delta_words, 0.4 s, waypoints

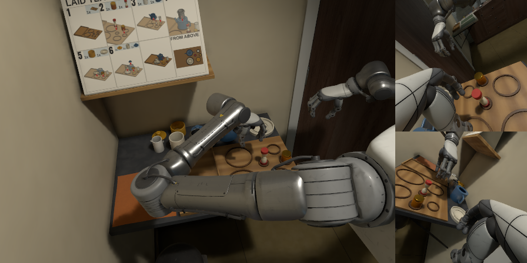R 416 736 854, -17 98 5, -95 -17 28, 40, tips 14 23 134, 25 79 135, 6 79 135, -11 79 131. L 124 736 738, 1 100 1, -89 2 -46, 56, tips 13 -15 134, 26 -87 135, 7 -87 135, -11 -43 71. Base. Camera 1744, -7 67 74, 99 11 0

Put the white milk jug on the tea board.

R left 1 open 1t500499500i500500500m500499500r500501500 L left 147 down 7 away 40 tipaway 2 ccw 26 tipright 2 open 5t500503500i500497500m500497500r500500500 B500500500
